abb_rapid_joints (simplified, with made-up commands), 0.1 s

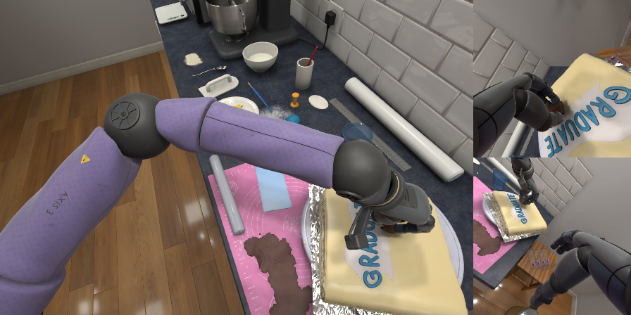R joints 126 12 -83 112 83 -98 99, 415 11 226, 0 0 -100, 100 0 0, 83, tips 17 -11 104, 26 92 107, 7 92 107. L joints -58 146 63 78 92 -45 18, 675 213 126, 11 12 -99, -89 46 -4, 14, tips 17 -25 106, 26 -54 106, 7 -54 106. Torso joints 294. Camera 411 131 566, 11 59 -80, 94 -32 -11
T_ROB_R: MoveAbsJ [125.6,12.4,-82.7,112.3,83.4,-98.4,98.9], v10, fine, tool0;
T_ROB_R: g_MoveTo 82.6;
T_ROB_R: Set_thumb [16.7,-10.8,104.2];
T_ROB_R: Set_index [26.3,91.7,106.6];
T_ROB_R: Set_middle [7.2,91.7,106.6];
T_ROB_L: MoveAbsJ [-58.4,146.3,62.8,78.2,91.8,-44.9,17.8], v10, fine, tool0;
T_ROB_L: g_MoveTo 14.3;
T_ROB_L: Set_thumb [17.0,-24.6,105.7];
T_ROB_L: Set_index [26.3,-54.5,106.4];
T_ROB_L: Set_middle [7.2,-54.5,106.4];
Set_torso [293.7];

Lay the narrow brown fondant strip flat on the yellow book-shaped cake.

T_ROB_R: MoveAbsJ [125.4,12.4,-82.8,112.5,83.2,-98.3,99.0], v20, fine, tool0;
T_ROB_L: MoveAbsJ [-61.3,146.0,65.3,77.3,91.0,-44.2,17.8], v150, fine, tool0;
T_ROB_L: g_MoveTo 12.7;
T_ROB_L: Set_thumb [17.0,-25.6,105.5];
T_ROB_L: Set_index [26.3,-53.3,106.2];
T_ROB_L: Set_middle [7.2,-54.2,106.2];
Set_torso [295.2];
